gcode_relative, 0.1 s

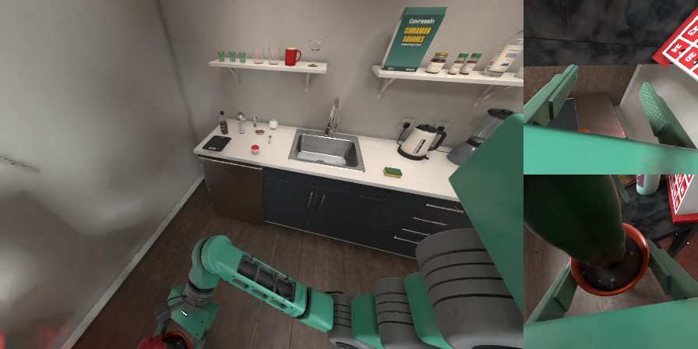R 428 -12 1132, 6 82 -57, 100 -8 -1, 87. L 449 162 1055, 41 -15 -90, 91 6 41, 90. Base. Head -68 42. Camera 231 -77 1706, 28 -69 -67, -93 -38 0

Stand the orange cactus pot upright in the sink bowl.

T1 G91 G1 X0.0 Y0.0 Z0.0 A0.0 B0.0 C0.0 S84.0
M100 (base) 0.2 -28.2 -0.5
